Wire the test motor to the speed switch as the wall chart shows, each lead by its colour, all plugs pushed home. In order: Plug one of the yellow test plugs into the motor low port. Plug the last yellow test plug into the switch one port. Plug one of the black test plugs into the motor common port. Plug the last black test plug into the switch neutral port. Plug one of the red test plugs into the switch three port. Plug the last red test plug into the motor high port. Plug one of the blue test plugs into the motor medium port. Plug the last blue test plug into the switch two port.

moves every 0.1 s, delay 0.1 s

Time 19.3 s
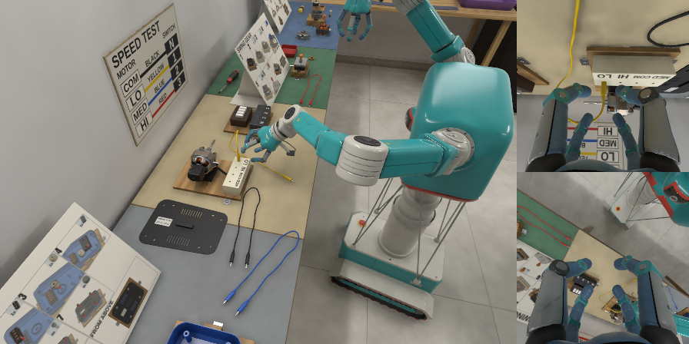C546 R574608516500600500456500410046t500470624i530500623m500530623r470500623e627589551 L491674447433572518533551420049t500532623i531500623m500470623r470500623e553619373

L520491497484504479500
L517501499481506474500
L518505499482507473500e491493529
L519507498483507472500e490497531
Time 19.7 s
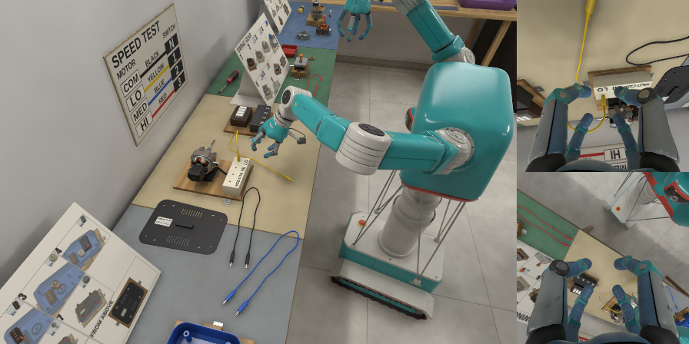C546 R574608516500600500456500410046t500470624i530500623m500530623r470500623e627589551 L500672446460592503538520410047t500530623i530500623m500470623r470500623e553613377

L519508499484507472500e488503533
L518511500485508472500e487509534
L517512499486508471500e487514535
L517514498487507471500e488518536
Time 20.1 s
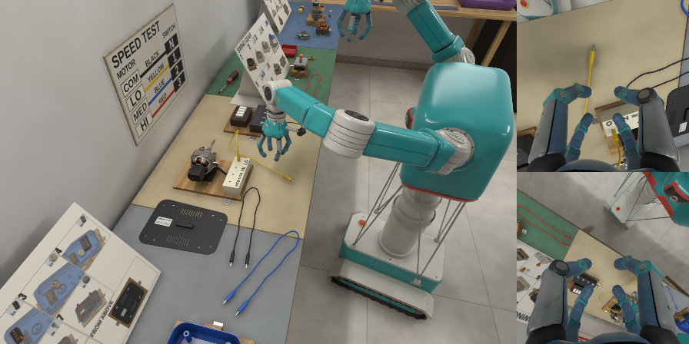C546 R574608516500600500456500410046t500470624i530500623m500530623r470500623e627589551 L509677445500598483527483405047t500530623i530500623m500470623r470500623e548614390

L517515498488507471500
L516517498489507471500
L513518497490506472500e493528538
L511521495493504481500e497520525
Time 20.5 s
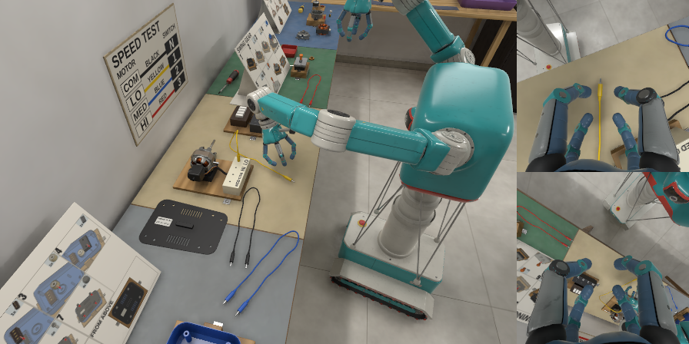C546 R574608516500600500456500410046t500470624i530500623m500530623r470500623e627589551 L517684444539585464504460409047t500530623i530500623m500470623r470500623e543624406

L509521495497502492500e498512508
L505513496
L502504498500500500500
hold
